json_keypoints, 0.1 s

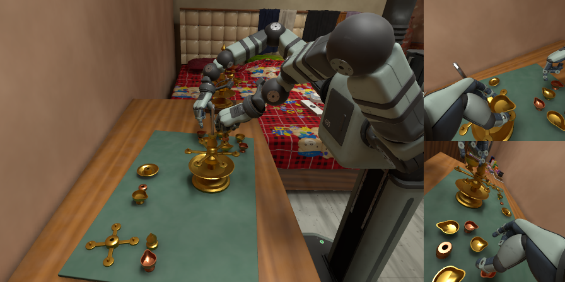R 505 -231 98, -21 17 -96, 64 76 -1, 35, tips 13 7 105, 13 72 106, 5 37 63, -8 34 56. L 447 -25 179, 9 -48 -87, -98 -17 -1, 21, tips 13 -16 104, 13 -62 106, 6 -38 53, -8 -36 47. Base. Camera 508 693 547, -2 -87 -50, -100 1 2
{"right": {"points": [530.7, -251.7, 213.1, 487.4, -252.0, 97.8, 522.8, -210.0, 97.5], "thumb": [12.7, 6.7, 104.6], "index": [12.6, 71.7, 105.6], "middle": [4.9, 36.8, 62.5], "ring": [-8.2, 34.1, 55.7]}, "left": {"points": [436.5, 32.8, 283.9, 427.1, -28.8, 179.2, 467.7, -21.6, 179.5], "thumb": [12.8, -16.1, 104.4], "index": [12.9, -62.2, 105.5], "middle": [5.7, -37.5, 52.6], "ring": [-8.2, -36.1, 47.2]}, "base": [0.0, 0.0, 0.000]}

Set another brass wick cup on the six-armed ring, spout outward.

{"right": {"points": [531.7, -249.6, 211.2, 488.5, -249.9, 95.9, 523.8, -208.0, 95.6], "thumb": [12.7, 6.6, 104.6], "index": [12.6, 71.9, 105.6], "middle": [4.9, 36.0, 62.6], "ring": [-8.2, 34.1, 56.0]}, "left": {"points": [436.1, 30.7, 281.4, 434.8, -29.9, 177.1, 460.3, -25.3, 177.3], "thumb": [13.6, -25.1, 102.8], "index": [13.8, -52.3, 103.3], "middle": [5.7, -37.6, 52.5], "ring": [-8.2, -36.2, 47.2]}}
